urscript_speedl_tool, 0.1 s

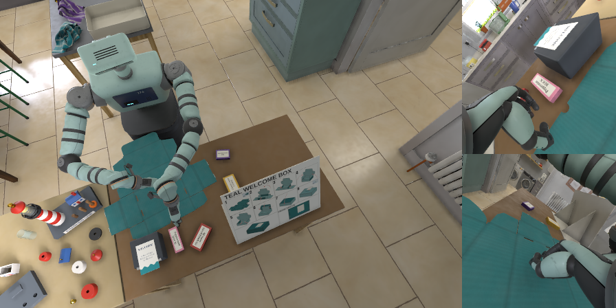R -391 1073 385, 9 99 14, 100 -9 -2, 0, tips 29 55 86, 17 36 53, 4 34 54. L -278 1052 227, -4 99 12, -31 -12 94, 15, tips 14 -20 90, 14 -59 91, 5 -37 62. Base. Camera 1878, -3 89 45, 100 4 0

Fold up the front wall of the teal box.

speedl(in_tool([-0.014, -0.011, 0.101, 0.00, 0.00, 0.00]), a=5) # right
rq_move(255) # right
set_thumb([0.000, 0.000, 0.000]) # right
set_index([0.000, 0.000, 0.000]) # right
set_middle([0.000, 0.000, 0.000]) # right
speedl(in_tool([0.000, -0.010, 0.056, 0.00, 0.00, 0.00]), a=5) # left
rq_move(205) # left
set_thumb([0.000, 0.000, 0.000]) # left
set_index([0.000, 0.000, 0.000]) # left
set_middle([0.000, 0.000, 0.000]) # left
set_base([0.000, 0.000, 0.00])
